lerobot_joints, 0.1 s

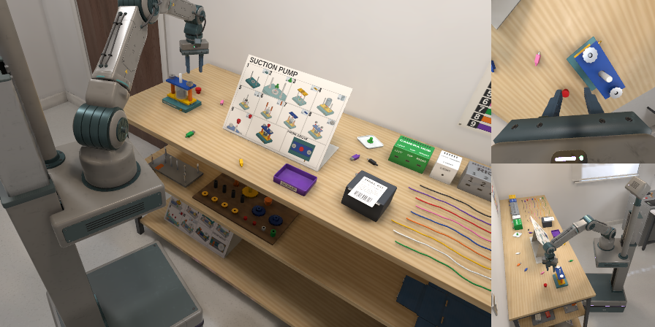R joints -45 47 -13 66 11 68 137, 559 396 143, -1 0 -100, -97 26 1, 42. Torso joints 502. Base. Camera -116 -840 751, 49 61 -62, 81 -58 7
{"j1.pos": -45.3, "j2.pos": 46.9, "j3.pos": -13.2, "j4.pos": 66.5, "j5.pos": 10.9, "j6.pos": 68.1, "j7.pos": 136.8, "grip.pos": 38, "t1.pos": 502.4, "forward.pos": 0.0, "left.pos": 0.0, "turn_left.pos": 0.0}

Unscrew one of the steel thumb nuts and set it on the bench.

{"j1.pos": -49.6, "j2.pos": 39.6, "j3.pos": -19.3, "j4.pos": 77.8, "j5.pos": 13.9, "j6.pos": 65.5, "j7.pos": 156.9, "grip.pos": 38, "t1.pos": 502.4, "forward.pos": 0.0, "left.pos": 0.0, "turn_left.pos": 0.0}
